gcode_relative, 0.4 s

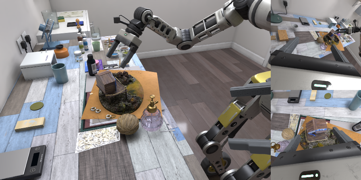R 585 -263 182, 63 23 -74, 34 -94 0, 110. L 428 249 288, 72 -58 -39, -54 -81 21, 110. Camera 664 459 530, -18 -80 -57, -97 23 -2

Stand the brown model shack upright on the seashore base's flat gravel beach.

T1 G91 G1 X-12.9 Y-4.6 Z22.2
